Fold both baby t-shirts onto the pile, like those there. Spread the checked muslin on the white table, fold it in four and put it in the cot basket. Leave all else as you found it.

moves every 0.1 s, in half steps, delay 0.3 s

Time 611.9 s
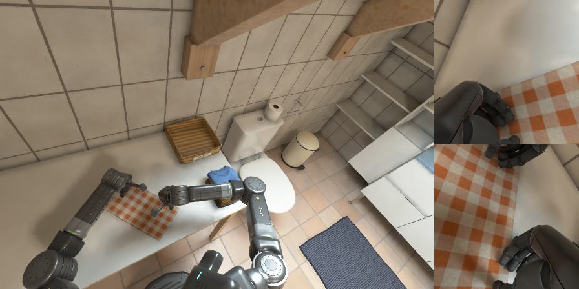C550 R501742348523597490435523572020t515529625i521565625m504564626r488565621l472566609e584690350 L450742360487596477491476403020t515471624i521436626m504435625r488435621l472434609e429694274

R500500494 L519502532503512499500
R501500492502500501500 L521502528503512499500
R501500492i500501500 L521500526502512501500
R501500492i499500500 L522500525502512501500
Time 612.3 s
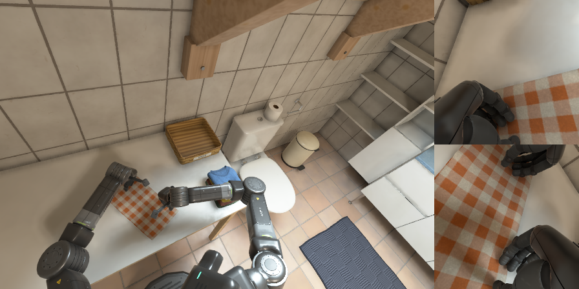C550 R501742347522597491434522572021t515529625i521565626m504564626r488565621l472566609e584690350 L453742368485597479483476404020t515471624i521436625m504435625r488435621l472434609e435692280

R501500492500500500500i500499500 L523500523503510499500
R501500492i500499500 L523502518503510499500
R501500492502500501500 L522502516502510501500
R501500492 L522500516502508501500
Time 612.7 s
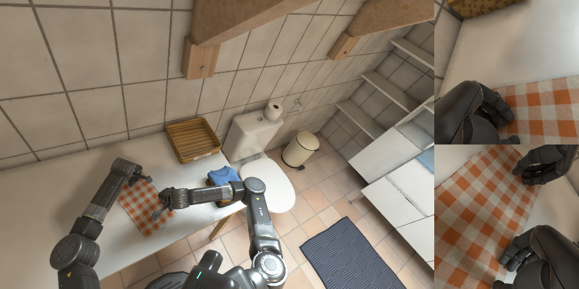C550 R501742346522597492434520572021t515529625i521566626m504564626r488565621l472566609e584691350 L457742374484597481475478406020t515471624i521435625m504435625r488435621l472434609e441690284

R500500494i500499500 L521500513502508501500
R500500494499500502500 L519502512501508498500i500495502
L516502509501506498500e518488514
L511500505
